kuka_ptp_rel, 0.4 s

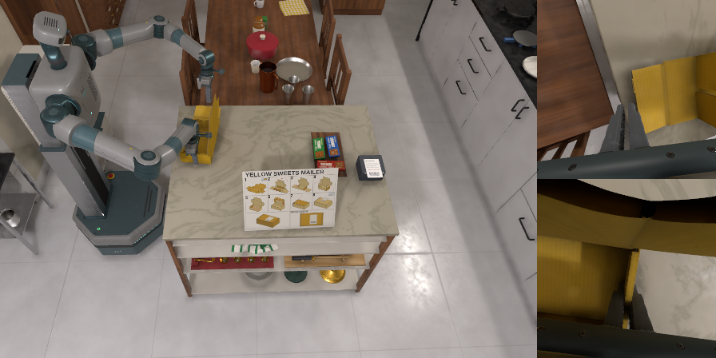R joints 84 31 -104 101 -98 74 -101, 586 -136 17, 0 0 -100, -12 -99 0, 9. L joints 76 47 -85 91 88 -79 35, 635 279 47, -3 -17 -99, -13 -98 17, 8. Torso joints 746. Base. Camera 859 -1394 1637, 5 57 -82, 100 -4 3

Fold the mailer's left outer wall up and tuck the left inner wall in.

R: PTP_REL {A1 0.01, A2 -0.03, A3 0.00, A4 0.03, A5 -0.02, A6 0.02, A7 0.07}
R: GRIP(4.1)
L: PTP_REL {A1 -2.31, A2 -0.61, A3 0.83, A4 -0.51, A5 0.20, A6 2.54, A7 -0.07}
L: GRIP(9.0)
